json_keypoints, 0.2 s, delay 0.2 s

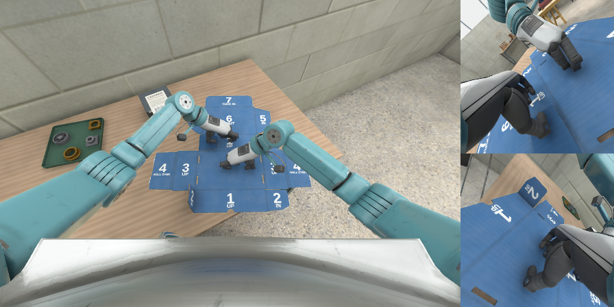R 397 -27 -1, 1 1 -100, -1 100 1, 29, tips 16 16 107, 16 78 108, 6 43 74. L 502 29 12, 0 -9 -100, -2 100 -9, 28, tips 15 -17 106, 16 -77 107, 6 -43 74. Base. Head 0 60. Camera 117 0 595, 50 0 -87, 0 -100 0
{"right": {"points": [396.7, -27.9, 119.2, 397.8, -51.8, -0.9, 397.0, -2.5, -0.6], "thumb": [16.0, 16.3, 106.7], "index": [15.9, 77.7, 107.5], "middle": [6.2, 43.4, 73.9]}, "left": {"points": [502.4, 40.2, 131.8, 501.7, 53.3, 10.1, 502.8, 5.3, 14.5], "thumb": [14.7, -17.1, 106.4], "index": [16.3, -77.4, 107.5], "middle": [5.9, -43.3, 74.4]}, "base": [0.0, 0.0, 0.000], "head": [0.001, 1.048]}

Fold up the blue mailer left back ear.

{"right": {"points": [395.3, -28.7, 107.1, 395.2, -55.1, -12.9, 394.5, -2.7, -13.0], "thumb": [17.1, 14.6, 106.7], "index": [14.9, 80.8, 109.5], "middle": [6.2, 42.8, 74.1]}, "left": {"points": [502.8, 53.3, 157.7, 502.3, 66.5, 36.0, 503.5, 17.9, 40.5], "thumb": [15.5, -15.4, 106.3], "index": [16.2, -76.9, 107.5], "middle": [5.9, -43.2, 73.7]}, "base": [0.0, -0.2, 0.000], "head": [-0.002, 1.048]}
